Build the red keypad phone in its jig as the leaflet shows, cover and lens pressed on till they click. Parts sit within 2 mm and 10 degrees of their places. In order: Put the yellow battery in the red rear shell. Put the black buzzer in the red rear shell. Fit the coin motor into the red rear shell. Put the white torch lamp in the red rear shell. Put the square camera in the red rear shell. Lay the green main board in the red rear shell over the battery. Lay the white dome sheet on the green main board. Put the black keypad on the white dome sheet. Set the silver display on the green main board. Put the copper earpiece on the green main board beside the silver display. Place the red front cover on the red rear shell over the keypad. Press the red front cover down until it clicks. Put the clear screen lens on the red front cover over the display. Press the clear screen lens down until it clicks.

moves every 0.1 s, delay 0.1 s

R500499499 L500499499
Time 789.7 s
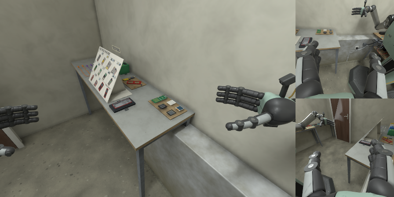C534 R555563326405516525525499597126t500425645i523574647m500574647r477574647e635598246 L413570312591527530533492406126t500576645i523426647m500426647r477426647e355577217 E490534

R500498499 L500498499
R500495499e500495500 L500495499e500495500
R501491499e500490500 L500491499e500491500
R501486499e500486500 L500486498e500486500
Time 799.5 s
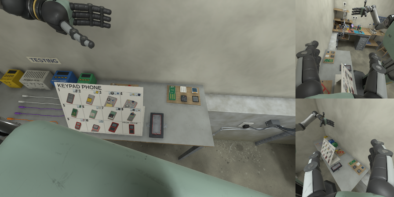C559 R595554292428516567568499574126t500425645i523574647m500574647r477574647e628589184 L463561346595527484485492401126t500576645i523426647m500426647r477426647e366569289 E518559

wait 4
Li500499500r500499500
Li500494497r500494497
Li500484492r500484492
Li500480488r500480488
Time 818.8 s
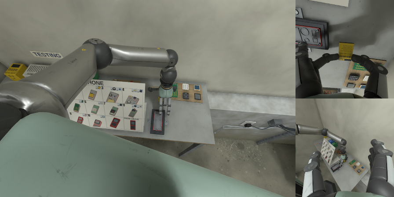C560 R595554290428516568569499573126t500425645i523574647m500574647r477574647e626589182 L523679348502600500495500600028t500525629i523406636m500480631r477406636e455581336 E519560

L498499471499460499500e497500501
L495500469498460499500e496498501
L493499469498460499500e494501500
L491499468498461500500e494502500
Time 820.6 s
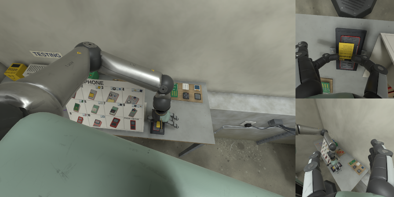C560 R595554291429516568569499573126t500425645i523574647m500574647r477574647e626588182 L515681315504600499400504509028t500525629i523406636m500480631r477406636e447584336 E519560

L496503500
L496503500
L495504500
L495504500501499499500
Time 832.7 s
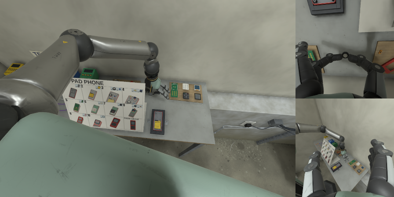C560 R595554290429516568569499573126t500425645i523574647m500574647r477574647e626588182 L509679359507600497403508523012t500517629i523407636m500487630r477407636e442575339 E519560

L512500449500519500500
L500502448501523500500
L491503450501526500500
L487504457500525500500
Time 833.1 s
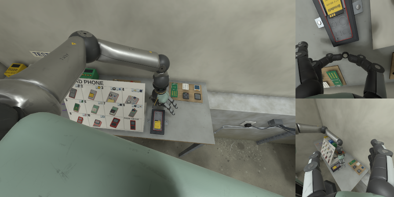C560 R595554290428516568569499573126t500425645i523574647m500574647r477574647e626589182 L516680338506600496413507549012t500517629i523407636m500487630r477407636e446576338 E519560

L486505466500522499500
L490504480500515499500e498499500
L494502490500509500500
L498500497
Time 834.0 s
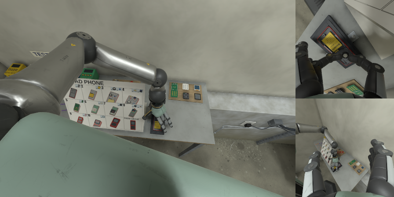C560 R595554291429516568569499573126t500425645i523574647m500574647r477574647e626589182 L511682323504600495436506576012t500517629i523407636m500487630r477407636e444577338 E519560

L498500499
hold
hold
L499499500
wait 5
L499501499
L499502499
L499504499
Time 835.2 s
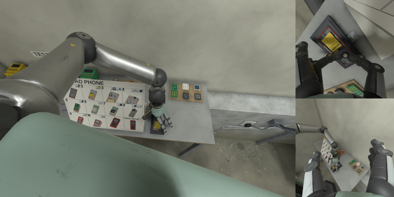C560 R595554291429516568569499573126t500425645i523574647m500574647r477574647e626589182 L511683323504600495436506576012t500517629i523407636m500487630r477407636e444577338 E519560

L500505500
L500505500
L499504499
L499503499
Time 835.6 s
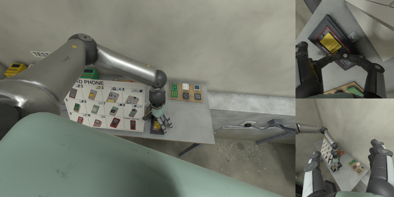C560 R595554291429516568569499573126t500425645i523574647m500574647r477574647e626589182 L511685323504600495436506576012t500517629i523407636m500487630r477407636e444578338 E519560

hold
hold
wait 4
Lt500499500m500501500
Lt500499500m500501500
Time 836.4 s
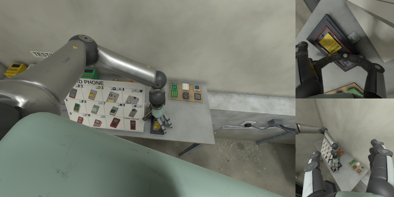C560 R595554291429516568569499573126t500425645i523574647m500574647r477574647e626589182 L511686323504600495436506576012t500517629i523407636m500487630r477407636e445579338 E519560

Lt500501500m500499500
hold
Lt500502500m500498500
Lt500503500m500498500
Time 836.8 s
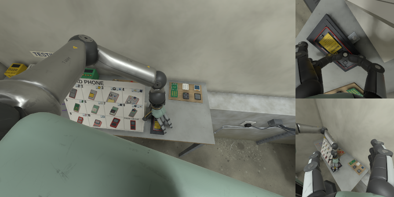C560 R595554291429516568569499573126t500425645i523574647m500574647r477574647e626589182 L511686323504600495436506576014t500518629i523407636m500486631r477407636e445579338 E519560

Lm500498500
hold
hold
Lt500501500
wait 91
L499498499
L499495500t500501501m500498500
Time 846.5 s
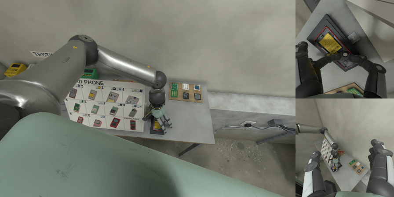C560 R595554291429516568569499573126t500425645i523574647m500574647r477574647e626589182 L511686323504600495436506576018t500520628i523407636m500484631r477407636e445579338 E519560

L499491501500499500500t500505501i500497498m500494500r500497498
L500488503499497500500t500508501i500494496m500491500r500494496
L503488512499490500500t500511501i500493495m500489500r500493495
L506489524499483501500t500509500i500495495m500490500r500495495
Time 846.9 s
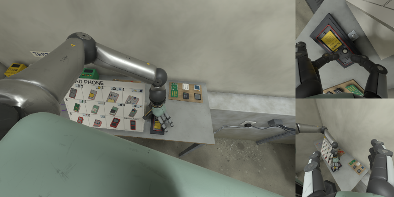C560 R595554291429516568569499573126t500425645i523574647m500574647r477574647e626589182 L512682324504600495433507574029t500524629i523402633m500478631r477402633e444577338 E519560

L508492537499476502500i500497497r500497497
L507496546499473502500i500497498m500497500r500497498
L498499552499477502500i500498498r500498498
L487499555500483502500i500497497r500497497e503494502
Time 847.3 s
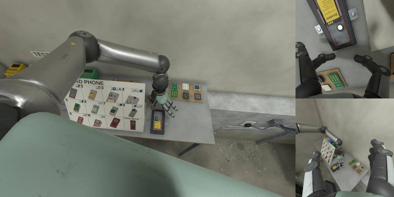C560 R595554291429516568569499572126t500425645i523574647m500574647r477574647e626589182 L515679341504600494411506545044t500531629i523400631m500470631r477400631e446576339 E519560

L474499551500493501500e495491503
L464499546501502500500e487491503
L456500539501510500500
L452500533501516500500
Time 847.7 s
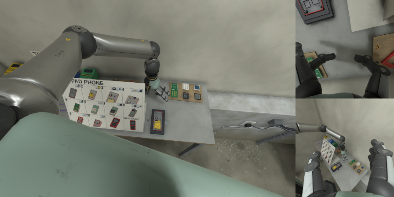C560 R595554290429516568569499572126t500425645i523574647m500574647r477574647e626588182 L503679363503600495408504539044t500532629i523398629m500470631r477398629e443573339 E519560

L448499529501521499500
L447499523501523499500
L446499519501526499500
L446500516501528499500e477487499
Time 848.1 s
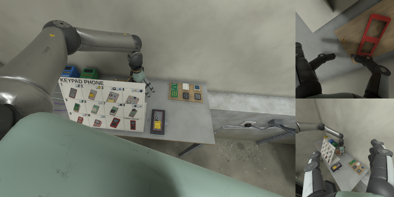C560 R595554290429516568569499573126t500425645i523574647m500574647r477574647e626589181 L480679375502600495426505567044t500532629i523398629m500470631r477398629e432569339 E519560

L448501512500529499500
L448501510500531499500
L449503507501532499500
L450506506501533499500
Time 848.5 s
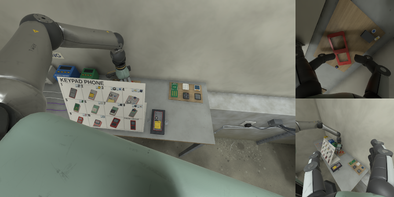C560 R595554290429516568569499573126t500425645i523574647m500574647r477574647e626589181 L457680380501600495463505593044t500532629i523398629m500470631r477398629e421564338 E519560

L455507505500530499500e486500495
L462508504500526499500e488504494
L476507502500517500500e493507495
L489504500500509500500
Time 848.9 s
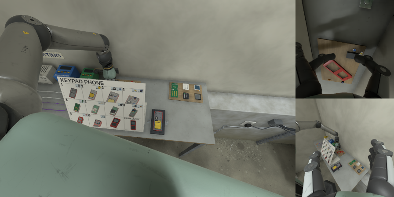C560 R595554290429516568569499573126t500425645i523574647m500574647r477574647e627589182 L439683382500600495504505600044t500532629i523398629m500470631r477398629e413563335 E519560

L496502500
hold
hold
hold
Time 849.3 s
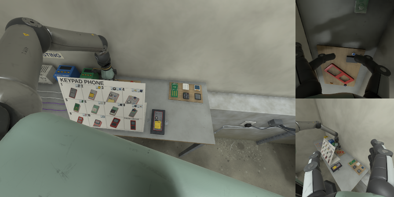C560 R595554290429516568569499573126t500425645i523574647m500574647r477574647e627588182 L438684383500600494508506599044t500532629i523398629m500470631r477398629e412564335 E519560

hold
hold
L500499499
hold
hold
L500499499
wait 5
L500500500
L500501501
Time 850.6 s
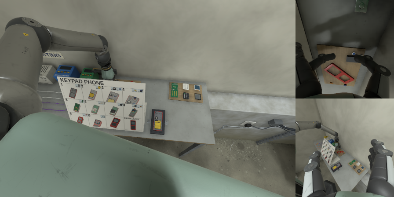C560 R595554290429516568569499573126t500425645i523574647m500574647r477574647e627588182 L438684383500600494508506600044t500532629i523398629m500470631r477398629e413564335 E519560

L501502501501500500500
L501503502
L501505502
L501506501
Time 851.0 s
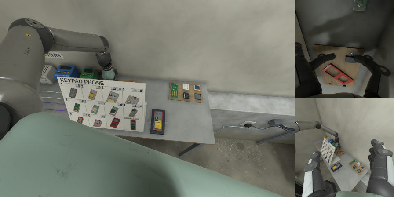C560 R595554290429516568569499573126t500425645i523574647m500574647r477574647e627588182 L439686384500600495508505600044t500532629i523398629m500470631r477398629e414565335 E519560

L501506500
L500505500
L499503499
L499502498
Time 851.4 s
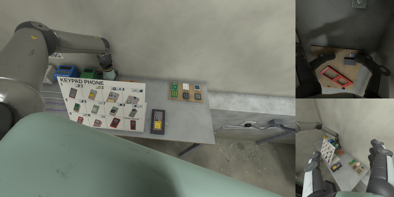C560 R595554290429516568569499573126t500425645i523574647m500574647r477574647e627588182 L439688385500600495508505600044t500532629i523398629m500470631r477398629e415567336 E519560

hold
L499502499
Lt500497501m500502500
Lt500494501m500506500
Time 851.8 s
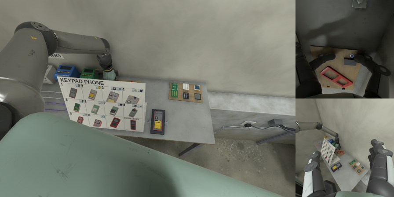C560 R595554291429516568569499573126t500425645i523574647m500574647r477574647e627588182 L439688385500600496508504600043t500531628i523398629m500470631r477398629e415568336 E519560

Lt500491501m500509500
Lt500489501m500511500
Lt500491501m500505500
Lt500493500m500505499
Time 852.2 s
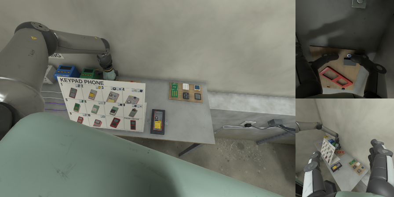C560 R595554291429516568569499573126t500425645i523574647m500574647r477574647e627588182 L439688385500600496508504600025t500522629i523398629m500480631r477398629e415568336 E519560

Lt500505499m500502499
Lt500504499i500503503m500504499r500503503
Lt500503499i500505504m500504499r500505504
Li500506505r500506505
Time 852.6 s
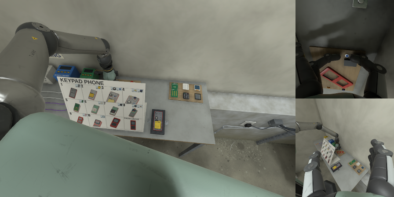C560 R595554290429516568569499573126t500425645i523574647m500574647r477574647e627588181 L439689384500600495508505600021t500522629i523399630m500483630r477399630e416568335 E519560

Lt500499500m500503500
Lt500496501i500495496m500500501r500495496
Lt500498500
Lt500497500i500499499m500502500r500499499
Lt500497500i500498498m500501500r500498498
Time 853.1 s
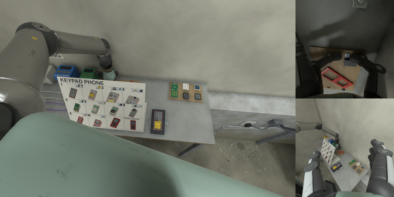C560 R595554290429516568569499573126t500425645i523574647m500574647r477574647e627588182 L439689384500600495508505600017t500520629i523399631m500486630r477399631e416568335 E519560

Lt500495500m500505500
Lt500495500r500498498
Lt500495500i500499499m500505500
Lt500496500m500505500
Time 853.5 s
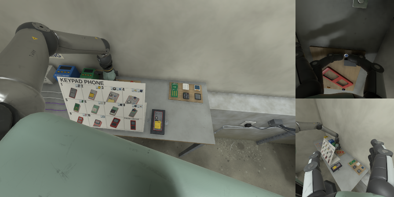C560 R595554290429516568569499573126t500425645i523574647m500574647r477574647e627588182 L439689384500600495508505600008t500515629i523397629m500490630r477398629e416568335 E519560

Lt500496500m500505500
Lt500501500m500501500
Lt500499499i500502502m500502498r500502502
Li500505505r500504504
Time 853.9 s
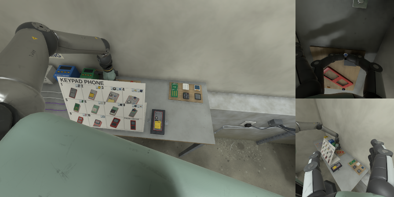C560 R595554290429516568569499573126t500425645i523574647m500574647r477574647e627588182 L439689384500600495508505600004t500514629i523397629m500492631r477398629e416568336 E519560

Lt500498498i500506505m500503498r500506505
Lt500498499i500504503
Lr500502502
Lr500503502
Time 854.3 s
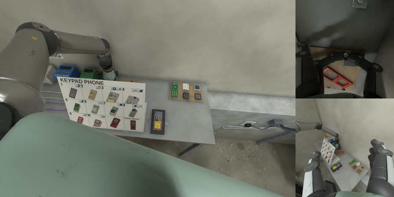C560 R595554290429516568569499573126t500425645i523574647m500574647r477574647e627588182 L439689384500600495508505600004t500514629i523406636m500492630r477404634e416568335 E519560

hold
L500496499i500496497r500502501
L500493499r500502501
L499488499
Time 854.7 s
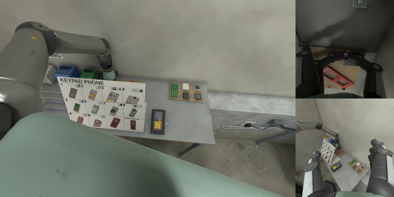C560 R595554290429516568569499573126t500425645i523574647m500574647r477574647e627588181 L439688384500600495508505600004t500514629i523406637m500492630r477406636e416568335 E519560

L500485499500499500500
L507484498500495500500
L516484497500490500500
L529487495500482501500
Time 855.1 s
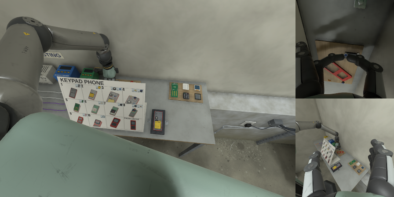C560 R595554290429516568569499573126t500425645i523574647m500574647r477574647e627588182 L441682384500600495503505600004t500514629i523404635m500492630r477407637e413564335 E519560

L541491493500475501500
L549496491500472501500
L552498489501471501500
L554499487501472500500
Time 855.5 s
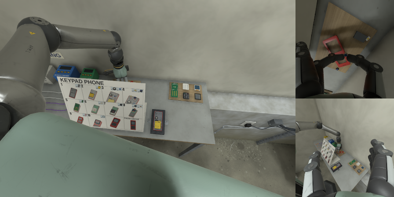C560 R595554290429516568569499573126t500425645i523574647m500574647r477574647e627588182 L460679381500600496466504594004t500514629i523404635m500492630r477407637e418565337 E519560

L555500485500473500500
L554500483500474500500e533509505
L553499481500476500500
L552499477500478499500
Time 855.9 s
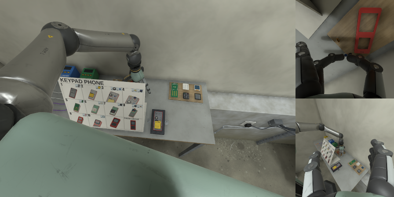C560 R595554290429516568569499573126t500425645i523574647m500574647r477574647e626588181 L484679375501600497432503573004t500514629i523404635m500492630r477407637e430570339 E519560

L551500471500479499500
L546499466501480499500
L543499460501481499500
L535499454500482499500
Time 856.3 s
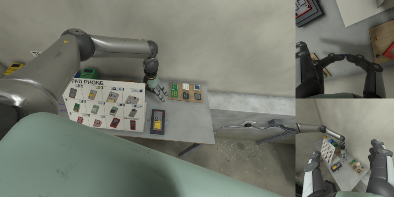C560 R595554290429516568569499573126t500425645i523574647m500574647r477574647e626588182 L506679362503600499413503549004t500514629i523404635m500492630r477408637e441575339 E519560

L526500449499482499500e512512496
L516502445500483499500e506512496
L509504443500484499500
L503504448499486499500
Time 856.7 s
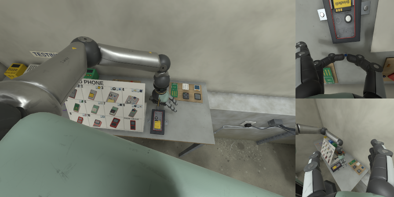C560 R595554290428516568569499573126t500425645i523574647m500574647r477574647e626588182 L517680339504600500403504524004t500514629i523404635m500492630r477407637e446580337 E519560

L500504456499488499500
L498504471500492500500
L499502485500496500500
L499501495
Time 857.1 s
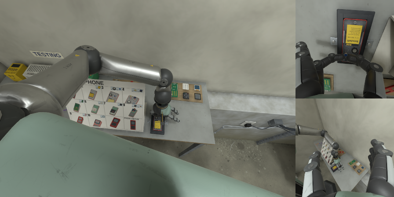C560 R595554291428516568569499573126t500425645i523574647m500574647r477574647e626588182 L518682323505600500401505509004t500514629i523404635m500492630r477407637e446587335 E519560

hold
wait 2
L499499499
hold
hold
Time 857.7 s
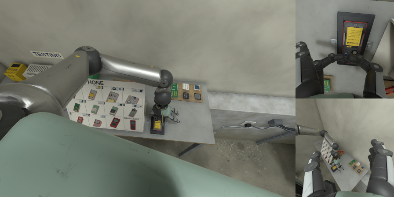C560 R595554291429516568569499573126t500425645i523574647m500574647r477574647e626588182 L517682322505600500401505509004t500514629i523404635m500492630r477407637e446587335 E519560

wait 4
L498499500
hold
hold
hold
L499501499
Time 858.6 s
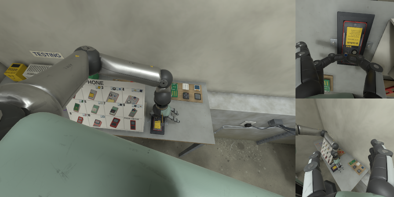C560 R595554291429516568569499573126t500425645i523574647m500574647r477574647e626588182 L517682322505600500401505509004t500514629i523404635m500492630r477407637e445587335 E519560

L498503500
L498504500
L498505500
L499505500
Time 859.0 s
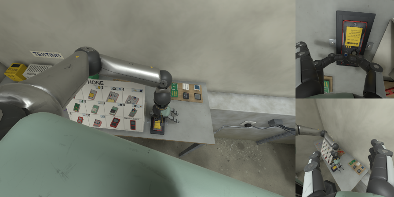C560 R595554291429516568569499573126t500425645i523574647m500574647r477574647e626588182 L517684323505600500401505509004t500514629i523404635m500492630r477407637e445588334 E519560

L499504500
L499503499
L499502499
hold
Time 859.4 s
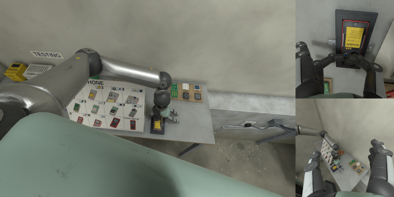C560 R595554291429516568569499573126t500425645i523574647m500574647r477574647e626588182 L517686323505600500401505509004t500514629i523404635m500492630r477407637e445589334 E519560

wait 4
Lt500499499m500502499
Lt500501500i500499500m500501500
Lm500499500
Lt500501500
